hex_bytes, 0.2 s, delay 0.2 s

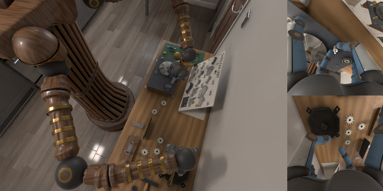R 143 889 13, 0 100 1, -36 -1 93, 44, tips 0 -32 179, 146 0 157, 0 32 179, -146 0 157. L 214 977 584, -13 99 7, 87 15 -47, 20, tips 0 20 178, 120 0 176, 0 -20 178, -120 0 176. Base. Camera 1938, -2 91 41, 100 2 0

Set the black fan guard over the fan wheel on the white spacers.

7D26F78FF8037F47B3C678008008008008008008008008008008008008017FA7E1800800800E3A8008008008608007B78008008007A78007B7800800800
